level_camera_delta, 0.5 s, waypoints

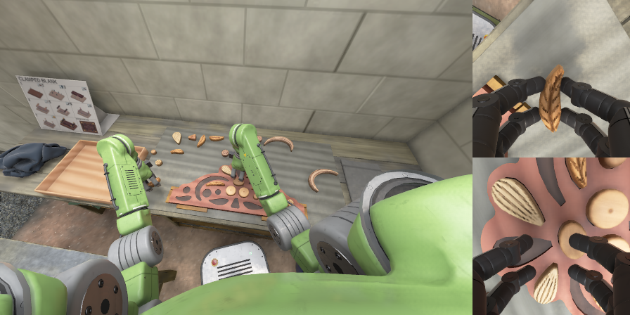R 21 644 352, -1 100 0, -35 0 -94, 35, tips 19 -25 146, 18 26 147, -18 26 146, -18 -25 147. L -374 644 299, 0 100 0, -65 0 76, 11, tips 18 14 146, 18 -13 146, -18 -17 146, -18 16 146. Base. Camera 729, 0 83 56, 100 0 0

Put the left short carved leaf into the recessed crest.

R650501530499565499500t500500500i500500500m500500500r500500500 L559500483500534500489t500491496i500514495m500517493r500483493 B500500500
